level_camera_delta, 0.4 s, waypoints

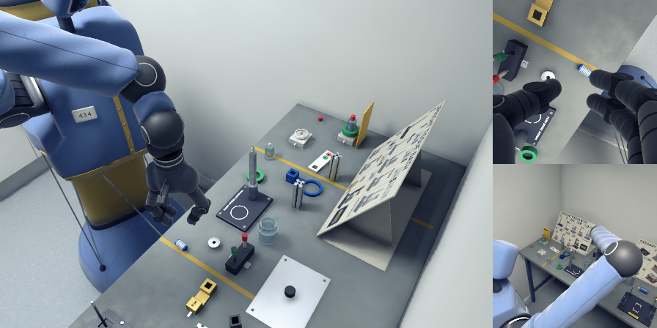R -161 727 579, 0 100 1, -98 -1 18, 30, tips 0 -27 177, 15 26 178, -15 25 178. Base. Camera 899, -1 70 72, 100 1 0

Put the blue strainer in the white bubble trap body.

R498527507501431499501t500500500i500500500m500500500 B500500500
